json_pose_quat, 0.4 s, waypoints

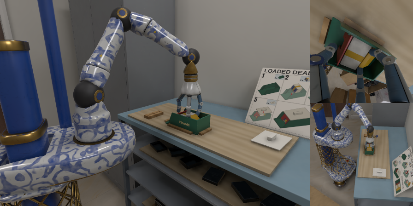R 490 -7 83, 1 -2 -100, 39 -92 3, 78, tips 0 -72 147, 30 14 153, -32 14 153. Base. Camera 78 -727 370, 30 91 -28, 95 -32 -2
{"arm": {"position": [0.490, -0.007, 0.083], "rotation": [0.013, 0.979, 0.201, 0.004], "gripper": 0.078, "thumb": [0.000, -0.072, 0.147], "index": [0.030, 0.014, 0.153], "middle": [-0.032, 0.014, 0.153]}, "base": [0.000, 0.000, 0.000]}

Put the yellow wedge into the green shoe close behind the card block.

{"arm": {"position": [0.490, -0.006, 0.083], "rotation": [0.013, 0.979, 0.202, 0.004], "gripper": 0.085, "index": [0.037, 0.020, 0.150], "middle": [-0.033, 0.017, 0.151]}}
